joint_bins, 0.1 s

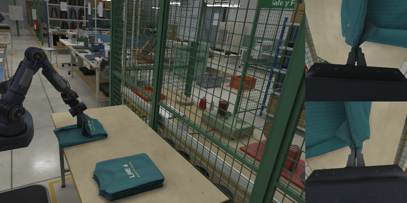R joints -43 41 -38 116 -16 6 -62, 501 -128 171, 47 0 -88, 88 0 47, 2. L joints 27 52 55 116 -101 60 -5, 500 115 171, 47 0 -88, -88 0 -47, 4. Torso joints 586. Base. Camera 139 -1632 904, 48 80 -35, 87 -49 8

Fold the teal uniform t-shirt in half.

124 131 124 133 129 118 130 0 128 129 126 133 120 128 136 5 128 128 128 128
